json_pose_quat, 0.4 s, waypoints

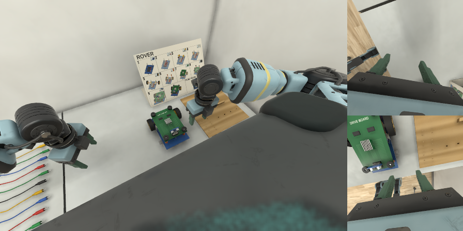R 375 -274 913, 2 0 -100, 2 -100 0, 57. L 432 163 912, 1 0 -100, 88 -47 1, 78. Base. Camera 142 -34 1372, 52 -27 -81, -46 -89 0
{"right": {"position": [0.375, -0.274, 0.913], "rotation": [0.001, 1.000, 0.010, 0.010], "gripper": 0.057}, "left": {"position": [0.432, 0.163, 0.912], "rotation": [0.003, 0.859, 0.513, 0.003], "gripper": 0.078}, "base": [0.000, 0.000, 0.000]}

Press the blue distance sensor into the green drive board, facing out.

{"right": {"position": [0.355, -0.341, 0.930], "rotation": [-0.001, 1.000, 0.009, 0.007], "gripper": 0.060}, "left": {"position": [0.432, 0.163, 0.911]}}
